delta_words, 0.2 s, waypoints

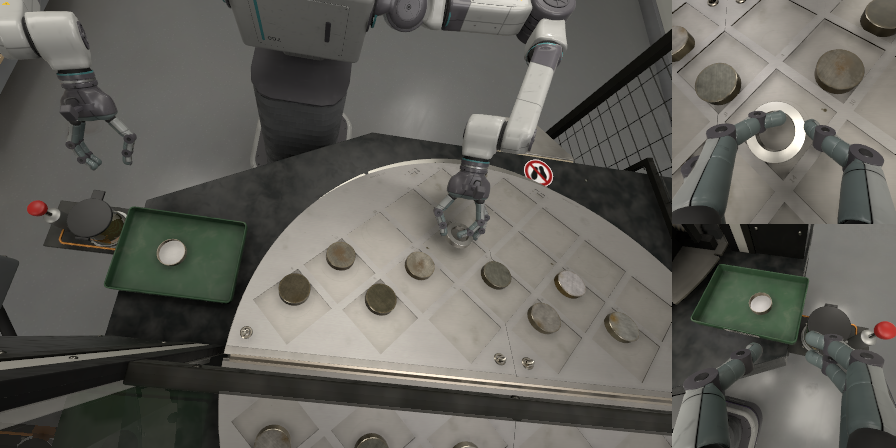R -421 696 362, 10 77 -63, -99 0 -15, 47, tips 0 -33 145, 12 32 146, -12 32 146. L 373 739 234, -6 61 -79, -97 13 18, 39, tips 0 30 144, 12 -6 140, -12 -48 146. Camera 880, 10 94 31, 99 -11 0

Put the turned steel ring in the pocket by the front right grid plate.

R left 1 tipaway 0 close 1m500500500 L left 1 down 1 tipaway 1 close 14t500477493i500500500m500538493
